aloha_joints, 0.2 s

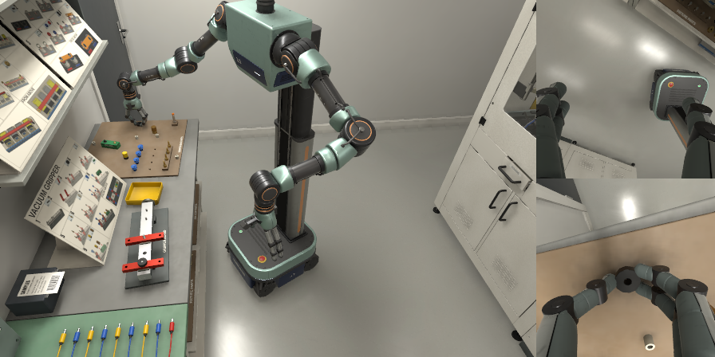R joints 26 36 42 -146 78 11, 469 -573 28, -3 2 -100, -79 62 3, 18, tips 0 -18 144, 12 18 146, -12 18 146. L joints -13 64 100 -118 81 -81, 378 502 138, 0 0 -100, 0 -100 0, 126, tips 0 75 145, 12 -74 147, -12 -74 147. Torso joints 880. Base. Camera 772 1111 1046, -41 -62 -66, -84 55 1
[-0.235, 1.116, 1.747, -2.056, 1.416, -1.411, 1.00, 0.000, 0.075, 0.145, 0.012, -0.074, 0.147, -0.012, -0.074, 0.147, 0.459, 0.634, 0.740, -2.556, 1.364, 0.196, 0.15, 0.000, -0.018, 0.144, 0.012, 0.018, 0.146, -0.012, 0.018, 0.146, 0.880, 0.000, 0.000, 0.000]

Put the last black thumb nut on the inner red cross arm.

[-0.235, 1.117, 1.748, -2.056, 1.416, -1.410, 1.00, 0.000, 0.075, 0.145, 0.012, -0.074, 0.147, -0.012, -0.074, 0.147, 0.449, 0.640, 0.763, -2.547, 1.374, 0.152, 0.03, 0.000, 0.004, 0.134, 0.012, 0.000, 0.139, -0.012, 0.001, 0.139, 0.880, 0.000, 0.000, 0.000]
